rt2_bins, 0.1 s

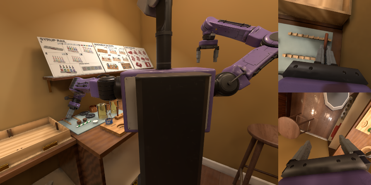R 379 -313 424, 0 0 -100, 0 100 0, 94. L 407 720 30, -48 32 -82, 56 83 0, 10. Base. Camera -479 62 428, 97 8 -23, 7 -100 -4

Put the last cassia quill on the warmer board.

0 128 128 128 128 128 128 0 128 126 131 129 129 123 255 128 128 128
